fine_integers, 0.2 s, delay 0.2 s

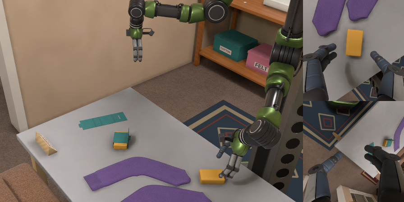R 557 -239 180, -2 42 -91, -4 91 42, 53, tips 0 -36 145, 12 34 146, -12 34 146. L 286 374 76, 39 -2 -92, -7 -100 0, 83, tips 0 51 145, 12 -49 146, -12 -49 146. Base. Camera 652 1265 981, -9 -82 -57, -100 9 4
55660,-23855,17967,645,-30541,-6786,5297,0,-3558,14523,1152,3449,14637,-1151,3449,14637,28595,37363,7566,30671,-1007,6200,8284,0,5105,14533,1151,-4889,14636,-1151,-4889,14636,0,0,0

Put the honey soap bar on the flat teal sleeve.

55669,-23851,17971,646,-30542,-6785,5288,0,-3530,14530,1151,3488,14608,-1151,3488,14608,30248,37232,3994,30671,-1010,6206,6780,0,4282,14545,1151,-4065,14647,-1151,-4065,14647,0,0,0
